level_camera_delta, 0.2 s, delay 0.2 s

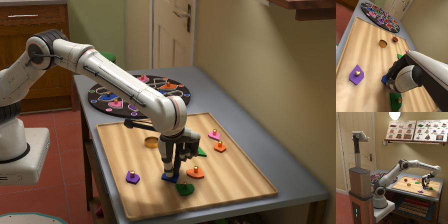R 28 752 1156, 0 100 0, 27 0 96, 5, tips 21 52 177, 34 78 178, 9 79 178, -14 57 94, -30 55 84. Base. Camera 789, 1 43 90, 100 -2 0

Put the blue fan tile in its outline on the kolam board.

R500491500500500500495t501509497i499499499m500494498r500500493l501502493 B500500500
